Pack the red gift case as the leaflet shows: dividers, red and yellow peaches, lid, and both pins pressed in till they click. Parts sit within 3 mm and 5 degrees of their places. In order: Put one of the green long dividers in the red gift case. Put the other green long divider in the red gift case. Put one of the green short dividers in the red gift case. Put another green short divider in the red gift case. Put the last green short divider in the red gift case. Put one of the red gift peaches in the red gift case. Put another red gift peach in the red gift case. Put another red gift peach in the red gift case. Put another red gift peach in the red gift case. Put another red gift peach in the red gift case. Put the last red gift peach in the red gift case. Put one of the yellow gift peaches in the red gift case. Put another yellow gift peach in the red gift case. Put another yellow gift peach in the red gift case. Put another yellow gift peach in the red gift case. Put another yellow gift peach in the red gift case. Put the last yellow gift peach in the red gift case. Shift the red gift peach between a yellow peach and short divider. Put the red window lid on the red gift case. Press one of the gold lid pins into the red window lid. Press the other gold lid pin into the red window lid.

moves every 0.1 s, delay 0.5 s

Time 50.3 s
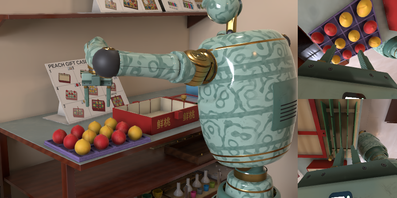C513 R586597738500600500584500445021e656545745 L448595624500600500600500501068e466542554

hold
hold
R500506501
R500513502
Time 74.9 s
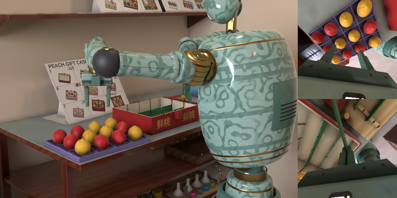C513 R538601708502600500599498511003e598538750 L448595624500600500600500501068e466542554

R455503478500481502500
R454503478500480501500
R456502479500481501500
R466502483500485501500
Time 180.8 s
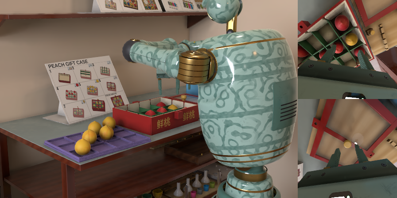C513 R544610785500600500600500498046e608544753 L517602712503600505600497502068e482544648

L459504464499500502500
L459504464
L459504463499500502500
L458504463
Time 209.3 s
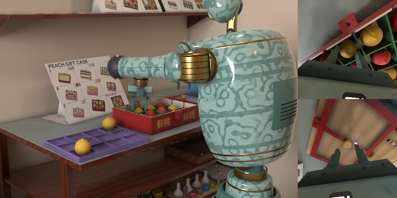C513 R544610785500600500600500498046e607544753 L484622703493600505600507502049e468558632

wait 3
L501499500
L500493501
L499486502
L499473502
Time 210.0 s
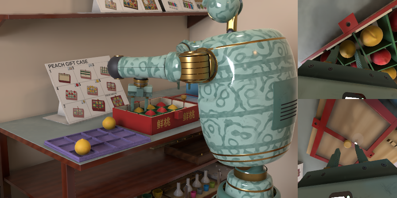C513 R544610785500600500600500498046e608544753 L484622703493600505600507502049e468558632

L500461500500500500513
L497457491
L493462479499500499500
L487476465
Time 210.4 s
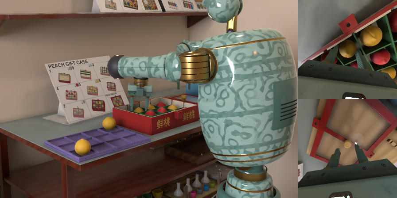C513 R544610785500600500600500498046e607544753 L484622704493600505600507502055e469557632

L482491454498500498500
L479501448497500498500
L479504447
L480504447498500498500
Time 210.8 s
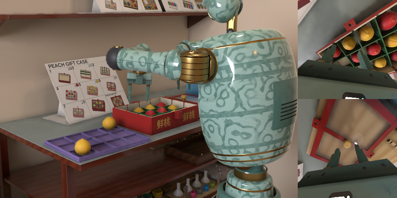C513 R544610785500600500600500498046e607544753 L483606702493600505600507502068e468549631

L480504447498500498500
L479505447497500498500
L479505448497500498500
L479504448
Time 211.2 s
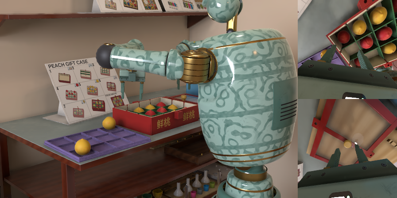C513 R544610785500600500600500498046e607544753 L477602686495600504600505502068e460545615

L480504448498500498500
L480504448
L479504447497500499500
L479504447497500499500
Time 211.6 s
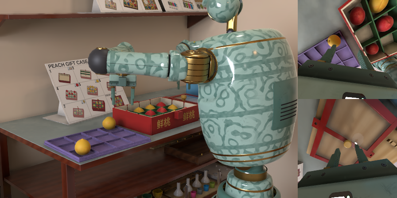C513 R544610785500600500600500498046e608544753 L468603665497600502600503502068e457546593

L480504448498500498500
L480504448498500498500
L479504448
L479503449498499499500
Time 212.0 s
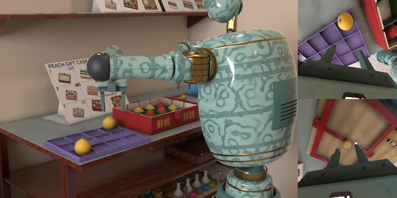C513 R544610785500600500600500498046e608544753 L459605641500600500600500502068e459548572

L479503448498499499500
L479503449498500499500
L480504450498500499500
L484503459498500499500
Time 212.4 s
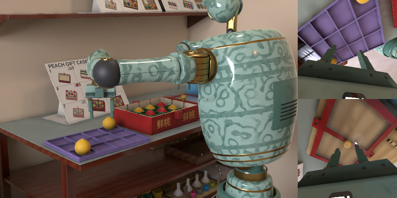C513 R544610785500600500600500498046e608544753 L451606619503600497600497502068e466550553

L489501472
L494500485499500500500
hold
hold
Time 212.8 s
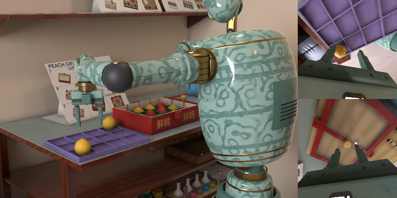C513 R544610785500600500600500498046e608544753 L442608598505600495600495502068e475551540

hold
hold
L501509500
L500519500
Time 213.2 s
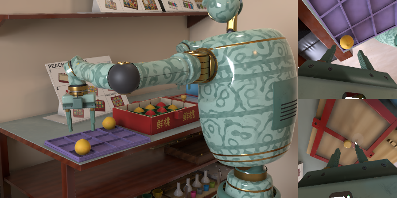C513 R544610785500600500600500498046e608544753 L439608588506600494600494502068e480551535

L500524500
L500524500
L501520500
L500515500
L500508499
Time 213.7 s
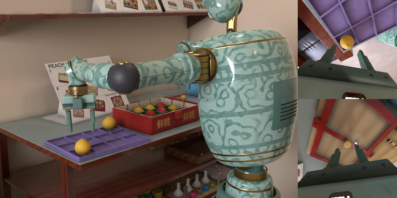C513 R544610785500600500600500498046e608544753 L439610588506600493600495502068e480551535

L500503499
hold
L501500500
L501500500500500500478
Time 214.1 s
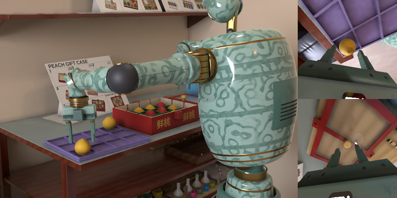C513 R544610785500600500600500498046e608544753 L439620588506600493600494502068e479551536

hold
hold
hold
hold
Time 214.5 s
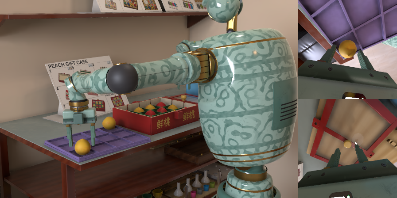C513 R544610785500600500600500498046e608544753 L438622588506600493600494502068e479552536

hold
L500492500
L500482499
L501467499
L502456501
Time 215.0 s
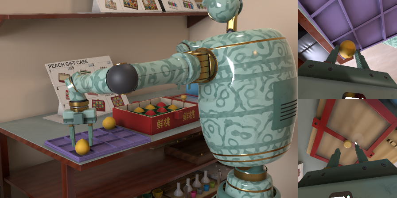C513 R544610785500600500600500498046e608544753 L439622588506600493600494502049e479552536

L507451507
L514454515
L524470528
L532486538
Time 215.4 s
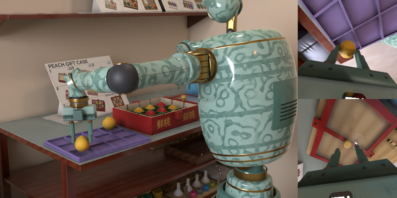C513 R544610785500600500600500498046e608544753 L438617588506600493600495502049e479551535

L537497543
L538501545500500499500
L538502544e478498529
L538502544e478496534
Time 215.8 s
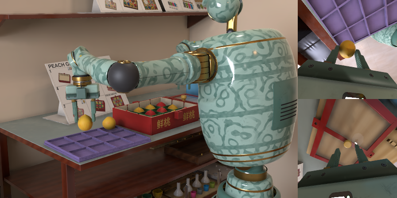C513 R544610785500600500600500498046e607544753 L442599592505600494600495503049e480550535

L538501544e478496539
L538502544500500499500e478498543
L538501544e480496547
L539502544e482496552
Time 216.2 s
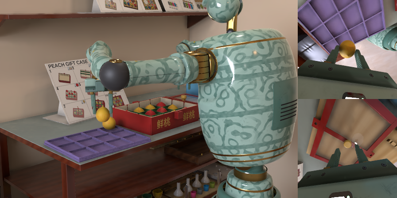C513 R544610785500600500600500498046e607544753 L456598610505600493600495503049e473550543

L539502544e486495555
L538502544
L537501544
L538502544
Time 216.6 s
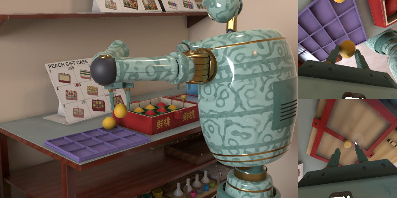C513 R544610785500600500600500498046e608544753 L469599626505600493600495503049e463549558

L538502545
L538502544
L538502544
L536501541
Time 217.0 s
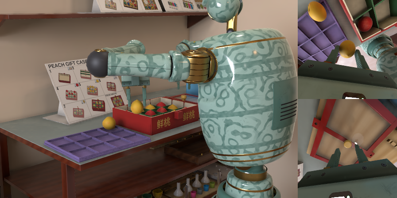C513 R544610785500600500600500498046e607544753 L484599645505600493600495503049e457547581

L527501532
L518501521
L510500510e505504512
hold
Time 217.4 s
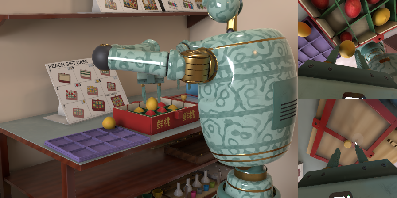C513 R544610785500600500600500498046e607544753 L501601665505600493600495503049e458545606

hold
hold
L500506500
L500513500
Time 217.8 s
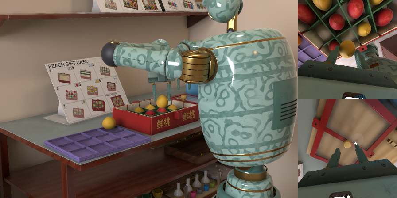C513 R544610785500600500600500498046e607544753 L511601677505600493600495503049e464544623

L501519499
L501522499
L501524499
L500525500
L500524500
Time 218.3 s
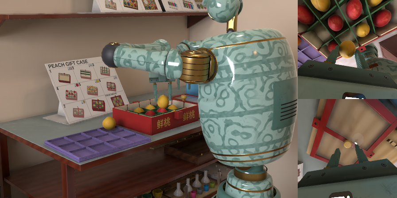C513 R544610785500600500600500498046e607544753 L511602678506600494600495503049e464545624

L501521500
L501515499
L500510499
L500506500
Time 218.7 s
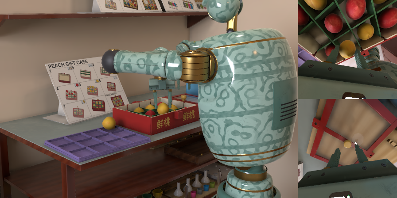C513 R544610785500600500600500498046e607544753 L512611678506600493600495503049e464552625

L500504500
hold
hold
L500501499500500500510
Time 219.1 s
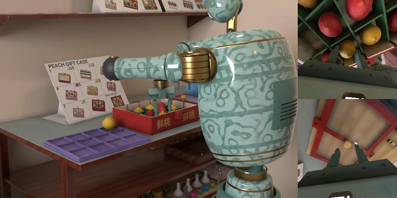C513 R544610785500600500600500498046e607544753 L512620678506600493600495503049e465558625

L500501499500500500506
hold
hold
L501495500
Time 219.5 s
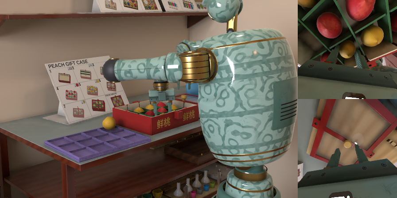C513 R544610785500600500600500498046e607544753 L512622678506600494600495503049e465560624

L502487499e500495501
L502475499
L501463499
L499458500502497502500
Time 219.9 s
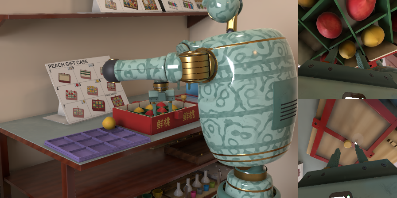C513 R544610785500600500600500498046e607544753 L512623678506600494600495503055e465560624

L496464500507492504500
L489474497511489506515
L481484493512488507500
L475492491513487507500
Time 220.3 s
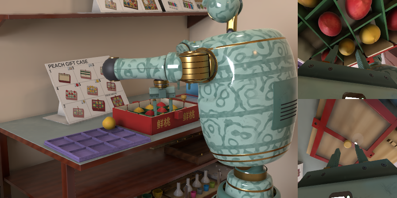C513 R544610785500600500600500498046e607544753 L512618677506600494600495503055e464557624

L473498490513487507500
L472501490512487508500
L471502489512487508500
L471502489513487508500e493511467
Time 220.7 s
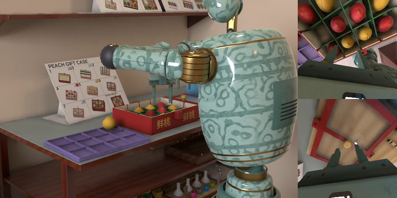C513 R544610785500600500600500498046e607544753 L510603677500600503599499512070e463545621

L471502488513487507500
L472502489512487507500
L471502488512487508500
L471501488513487508500
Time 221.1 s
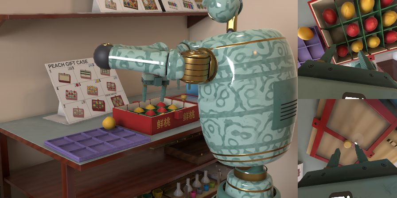C513 R544610785500600500600500498046e607544753 L499601673487597520595506531070e459545608

L471501488513487507500
L471501488513487507500
L471501488513487508500
L471503489512487508500
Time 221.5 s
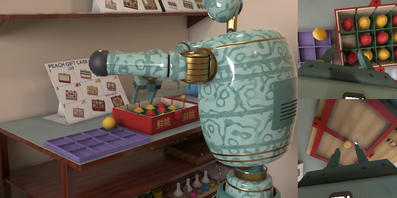C513 R544610785500600500600500498046e607544753 L487602669472590534586508550070e457549594

L472507489512487508500
L477513489510490506500
L484522490506494504500
L490526493503498502500
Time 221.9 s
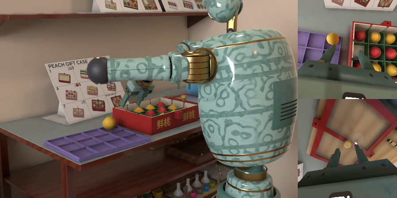C513 R544610785500600500600500498046e607544753 L474603664456579542575506566070e457554582

L495524497
L499516499
L501508500
hold
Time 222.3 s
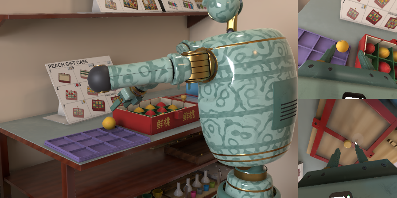C513 R544610785500600500600500498046e607544753 L463606659440566545562501579070e459559573

hold
hold
L496503502
L491508506e498499505
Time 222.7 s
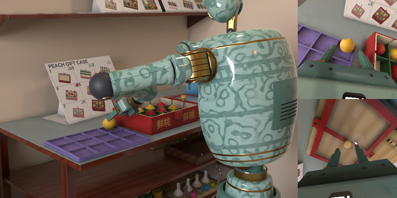C513 R544610785500600500600500498046e607544753 L460616657438564546560501580070e460564570

L488513509
L486514510
L488512509
L491509506
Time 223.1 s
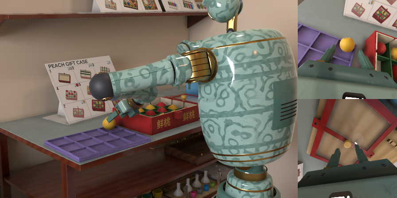C513 R544610785500600500600500498046e607544753 L460616657438564546560501580070e460564570

L495505504
hold
hold
L501499499500500500479
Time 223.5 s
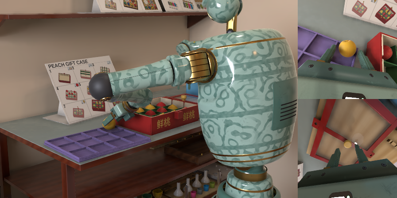C513 R544610785500600500600500498046e608544753 L455621661438564546560501580070e460565573

hold
hold
hold
L500499500
